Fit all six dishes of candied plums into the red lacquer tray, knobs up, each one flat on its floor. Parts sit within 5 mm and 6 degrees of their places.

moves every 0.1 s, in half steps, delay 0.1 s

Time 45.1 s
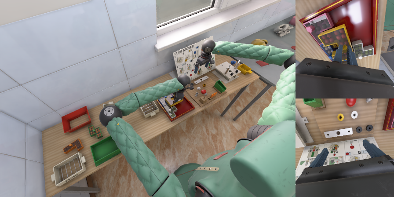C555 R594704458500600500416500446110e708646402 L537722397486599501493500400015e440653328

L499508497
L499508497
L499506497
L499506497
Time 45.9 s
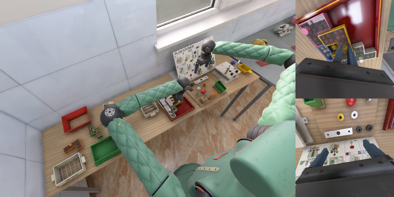C555 R594704458500600500416500446110e708646402 L537727397486599501493500400015e439655328

L499506497
L499508497
L500508496
L499504497
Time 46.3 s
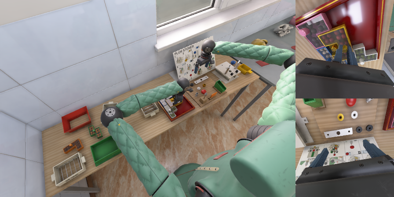C555 R594704458500600500416500446110e708646402 L537729397486599501493500400015e440657329

L499502497
hold
hold
L499498497500500500516
hold
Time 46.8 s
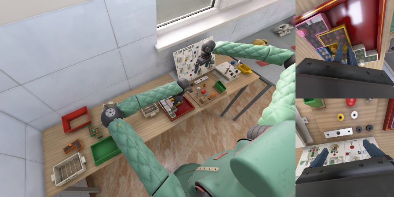C555 R594704458500600500416500446110e708646402 L537730397486599501493500400015e440657329

hold
hold
L499490497
L499474497
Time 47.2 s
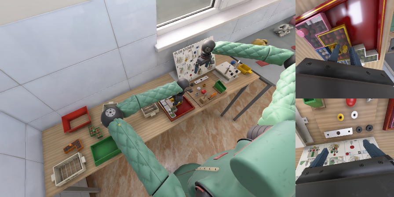C555 R594704458500600500416500446110e708646402 L537730397486599501493500400031e440657329

L491458495
L476448489
L454448480501498498500
R498496496 L426450471499496497500
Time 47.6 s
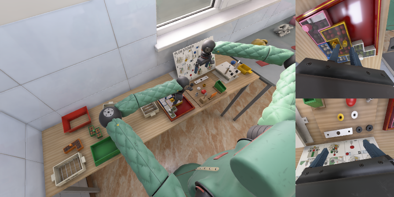C555 R594704458500600500416500446110e708646402 L535723396486599501493500400031e438654327

L403460464499494497506
L382464457499494497500
L375472453499494497511e420494403
L369478452499492497500e422494395
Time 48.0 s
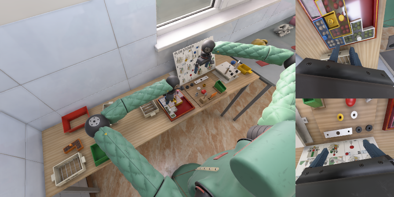C555 R594704458500600500416500446110e707646402 L516715390488599501496500400036e423650312

L369486452499494497500
L370490453499494497500
L368494453499494497500
L370496453500494496500e450514395
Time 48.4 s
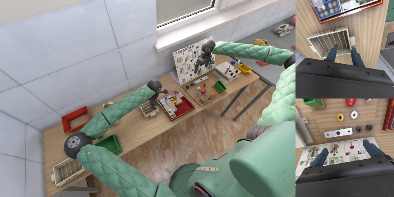C555 R594704458500600500416500446110e708646402 L488712380490600500501500400042e408649288

L369498452500492496500e455512393
L367498451501492498500e464510398
L372500454501494498500e472510405
L369498454499494497500
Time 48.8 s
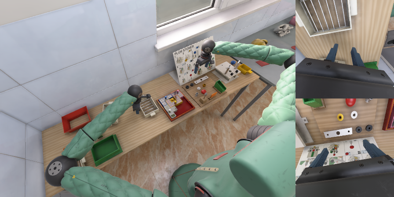C555 R594704458500600500416500446110e708646402 L461712371493600500506500400042e397651264

L372500454499494497500
L369502452499494497500
L369504452501492498500
L370504453501492498500e493508429
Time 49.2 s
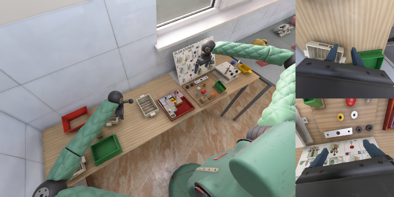C555 R594704458500600500416500446110e708646402 L434712361496600499510500401042e393654242

L367508451501494498500e495508432
L369510452501494498500e497510441
L372516454500494496500
L382518457500494496500
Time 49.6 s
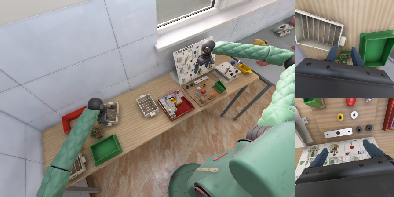C555 R594704458500600500416500446110e708646402 L406714352498600500515500401042e392655226

L398520461501494498500
L425518470
L449518480500498500500
L475518490
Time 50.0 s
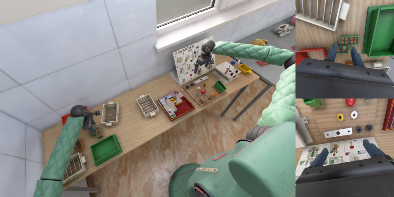C555 R594704458500600500416500446110e708646402 L385719344500600500519500402042e392659217

L490518497
L501512498
L501506498
Le499498513
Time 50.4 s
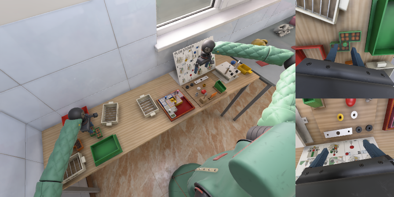C555 R594704458500600500416500446110e708646402 L381723343500600500519500402042e392660216

hold
L501498498
hold
hold
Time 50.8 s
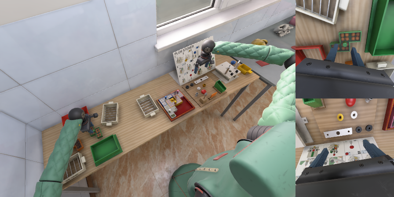C555 R594704458500600500416500446110e708645402 L381723343500600500519500402042e392660216

L501508498
L503522499
L504532498
L501534498
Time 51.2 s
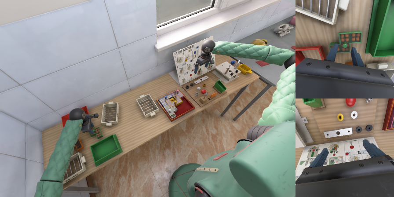C555 R594704458500600500416500446110e708645402 L382726343500600500519500402042e392660217

L501526498
L501516498500498500460
L501506498500498500460
L499500497502500501460
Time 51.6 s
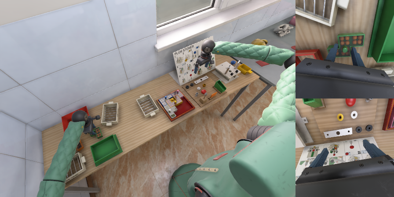C555 R594704458500600500416500446110e708645402 L382732343500600500520500402042e392663217

L499498497502500501474
L501498498500500500500
L501498498
L501494498
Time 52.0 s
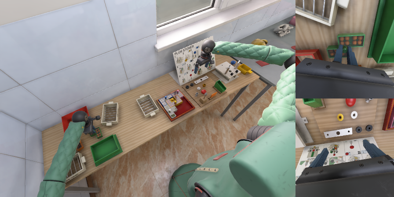C555 R594704458500600500416500446110e708645402 L382732343500600500520500402015e392663217

L499482497
L501466498
L501448498
L503434499e500476512
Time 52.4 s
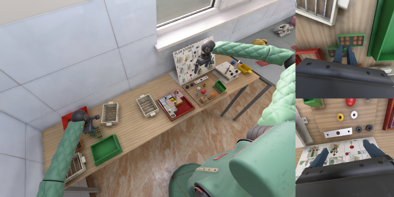C555 R594704458500600500416500446110e708645402 L382729343500600500520500402015e392662217

L511428502500504500500
L526432503500508500500
L551440511500514500500
L578450517500520500500
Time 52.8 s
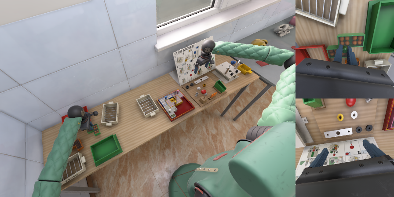C555 R594704458500600500416500446110e708646402 L384716344500600500517500402015e392657217

L605460526500528500500
L624466530500534500500e499486553
L634476532500536500500e501484563
L636482533501538498500e501488565
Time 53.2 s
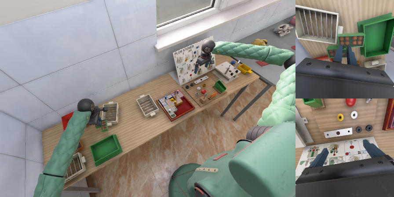C555 R594704458500600500416500446110e708646402 L404707349499600500498500400015e392654223

L636488533499538497500e503496575
L634490532498536499500e504498581
L634494532500538500500e510494591
L633496531501538498500e513496593
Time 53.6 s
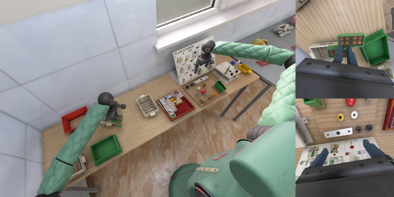C555 R594704458500600500416500446110e708646402 L433705356500600500472500404015e392652236

L637496531501538498500e516498600
L634496532501536498500e520496602
L633498531500536500500
L634498532500536500500
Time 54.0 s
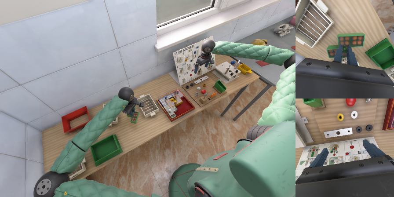C555 R594704458500600500416500446110e708646402 L461705363500600500447500415015e395650255

L633498531500536500500
L631500530501536498500e545498614
L633502531501538498500e554500619
L633504531501538498500e557506616
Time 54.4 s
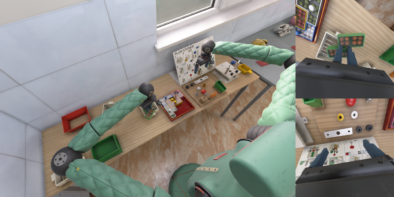C555 R594704458500600500416500446110e708646402 L489705370499600500427500432015e403649278

L634508532501536498500e569508621
L633512531500536500500e572508616
L633518531500536500500
L626524529501534498500
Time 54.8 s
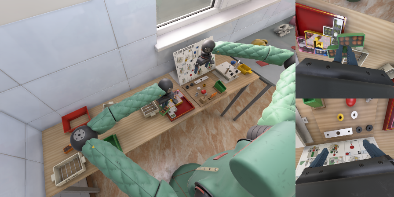C555 R594704458500600500416500446110e708646402 L517707377500600500411500454015e416648302

L608530525501530498500
L586532520501526498500
L556532512502516501500
L530530504502508501500
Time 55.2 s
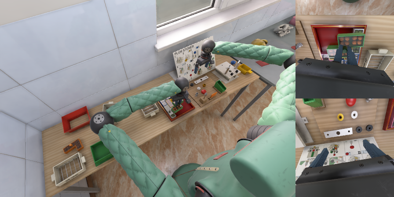C555 R594704458500600500416500446110e707646402 L540714383500600499403500475015e431653320

L514526499
L503518499
L498510499501500498500
hold
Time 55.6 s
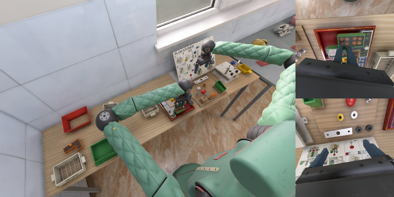C555 R594704458500600500416500446110e707646402 L544720384500600500402500479015e434656324

L499500497
hold
hold
hold
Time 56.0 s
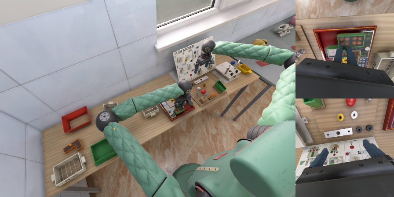C555 R594704458500600500416500446110e707646402 L544721384500600500402500479015e434657324

hold
L499498495
L500502493
L500504493
L499506495
L499506497
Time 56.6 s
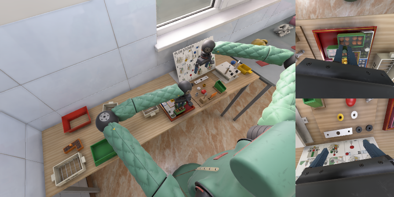C555 R594704458500600500416500446110e707646402 L544722384500600500402500479015e434658323

L499508497
L499508497
L499508497
L499506497
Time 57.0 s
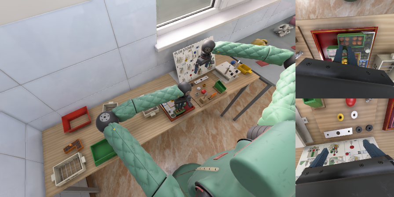C555 R594704458500600500416500446110e707646402 L544724384500600500402500479015e434659323

L501506498
L501508498
L499508497
L499506497
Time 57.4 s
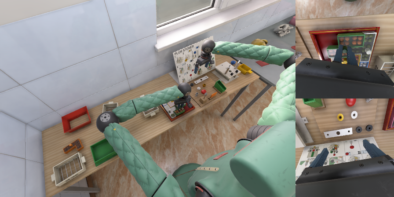C555 R594704458500600500416500446110e707646402 L544726384500600500402500479015e434660323

L499506497
L499506497e506506506
L499508497e506506506
L501506498
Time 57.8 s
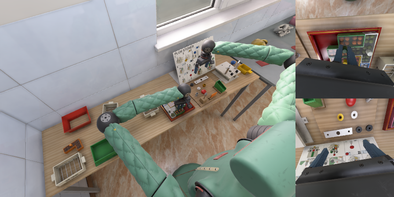C555 R594704458500600500416500446110e707645402 L544729384500600500402500479015e434661323

L500508496
L499502497
hold
hold
L499496497
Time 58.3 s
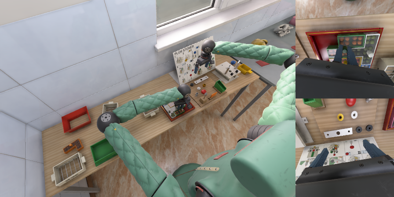C555 R594704458500600500416500446110e707645402 L544730384500600500402500479015e434662324

hold
hold
hold
L499498497500500500516
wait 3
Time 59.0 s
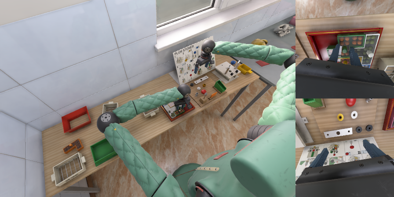C555 R594704458500600500416500446110e707645402 L544730384500600500402500479031e434662324

L499490497
L498476496
L490460494500498500500
L472450488500496500500
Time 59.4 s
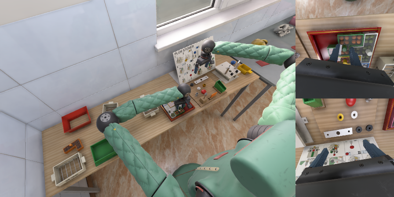C555 R594704458500600500416500446110e707645402 L544727383500600500402500479031e434661323

L449444480500492500500
L420448470500486500500
L397458463500482500506
L378464459500478500500
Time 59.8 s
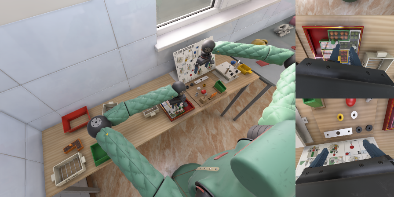C555 R594704458500600500416500446110e707645402 L531717379500600500404500472031e426655315

L371472455500476500508e425488394
L368480453500476500500e429492387
L372486454499478502500e437498389
L368492453499478502500e443504386
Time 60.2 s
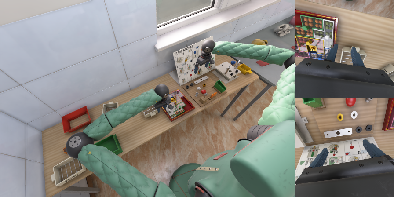C555 R594704458500600500416500446110e708645402 L504712370500600501410501456042e410652292

L369494454500478500500e451508386
L367496455500476500500e456512384
L369494454499476502500e465508392
L369496454499478502500e472506393
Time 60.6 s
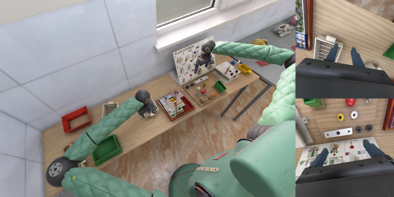C555 R594704458500600500416500446110e708645402 L477712361500600500419501442042e398653266

L367498455500478500500e478508395
L369500454500478500500e484508400
L368498453500476500500
L369498454499476502500
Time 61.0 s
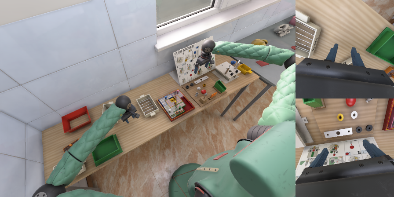C555 R594704458500600500416500446110e708645402 L449712352500600500429500429042e393654242

L369500454499478502500
L371500455502478501500e499508426
L368500453502476501500e502502429
L371498455499478502500
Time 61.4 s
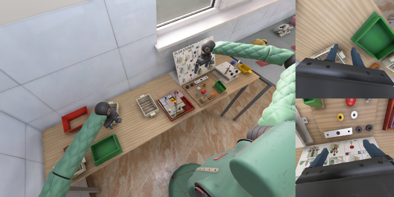C555 R594704458500600500416500446110e708646402 L422712343500600500442501418042e392656221

L368502453499478502500
L371502455500478500500
L371504455500476500500e504508465
L371504455502476501500e503504474
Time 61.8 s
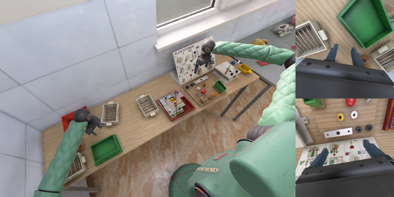C555 R594704458500600500416500446110e708645402 L394713334501600500456500410042e392657208

L368506453501476503500e503504479
L368510453499478502500e502506489
L373514456500478500500e500508500
L381516461502480501500e499504506
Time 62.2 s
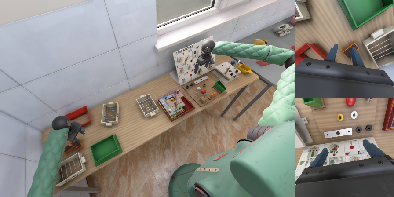C555 R594704458500600500416500446110e708645402 L367715324501600500472500404042e394658201

L400518465501482503500e498508508
L425518473501486503500
L453520482499492502500
L475520490499496502500
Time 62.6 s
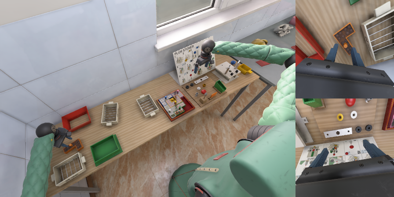C555 R593703458500600500416500446110e708644402 L347719318500600500484500401042e394659199

L492514498
L500510500
L502506501
hold
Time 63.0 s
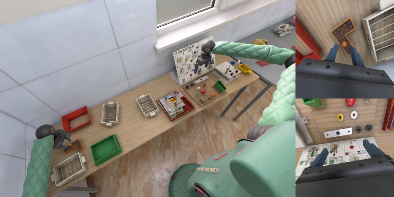C555 R593704458500600500416500446110e708645402 L345723317500600500485500401042e394660200

hold
hold
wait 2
L504496500
hold
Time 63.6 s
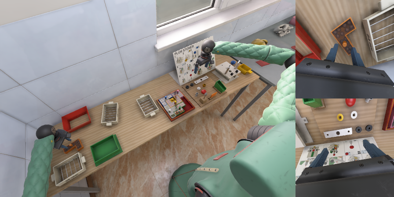C555 R594704458500600500416500446110e708645402 L345723317500600500485500401042e394660200

hold
hold
Re489506507 L503510499e495516513
L503522499
L503532499
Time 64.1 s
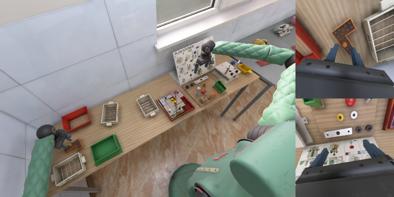C555 R594703458500600500416500446110e708645402 L345724317500600500485500401042e394661200

L503528499
L504526498
L503518499
hold
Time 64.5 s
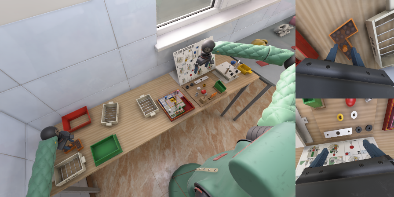C555 R594704458500600500416500446110e708646402 L346731317500600500485500401042e394664200

hold
L501496498500500500460
L501496498500500500460
L501496498500500500460
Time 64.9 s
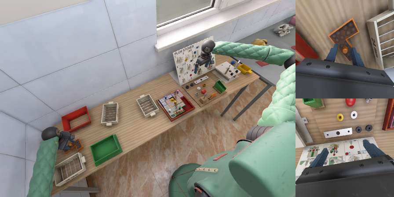C555 R594704458500600500416500446110e708646402 L346732318500600500485500401042e394664201

L501498498500500500475
hold
hold
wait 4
L501480498
